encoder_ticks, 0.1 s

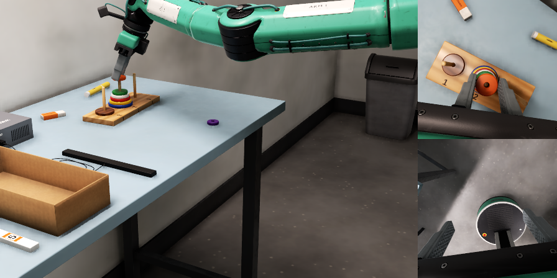R joints 102 7 -76 79 -81 107 -105, 575 58 316, 0 0 -100, 0 -100 0, 110. L joints 73 58 -55 40 53 -79 -133, 662 809 102, 15 35 -92, 92 -38 0, 35. Torso joints 588. Camera -890 984 510, 90 -25 -36, -26 -96 0
3204,2128,1189,2950,1123,3271,854,110,2875,2706,1418,2504,2647,1145,533,35,588

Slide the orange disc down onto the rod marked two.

3204,2128,1189,2950,1123,3271,854,110,2862,2704,1420,2501,2649,1159,536,24,587
